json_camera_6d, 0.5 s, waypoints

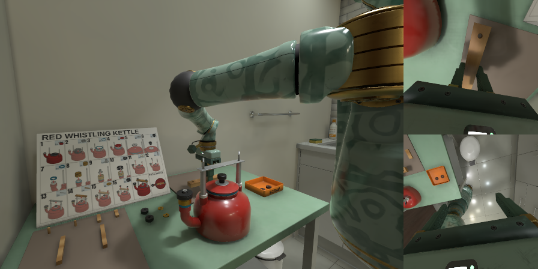R 499 -176 810, -2 99 15, 84 -7 53, 110. L 23 176 730, 1 99 13, -54 -11 83, 27. Base. Camera 345, 0 -99 -13
{"right": {"position": [0.499, -0.176, 0.810], "rotation": [-0.536, -0.137, 0.833, 0.844, -0.068, 0.531], "gripper": 0.110}, "left": {"position": [0.023, 0.176, 0.730], "rotation": [-0.840, 0.074, -0.538, -0.543, -0.105, 0.833], "gripper": 0.027}, "base": [0.000, 0.000, 0.000]}

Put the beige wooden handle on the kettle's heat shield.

{"right": {"position": [0.499, -0.176, 0.809], "rotation": [-0.536, -0.137, 0.833, 0.844, -0.068, 0.531], "gripper": 0.110}, "left": {"position": [0.034, 0.017, 0.634], "rotation": [-0.830, 0.076, -0.552, -0.557, -0.098, 0.824], "gripper": 0.024}, "base": [0.000, 0.000, 0.000]}
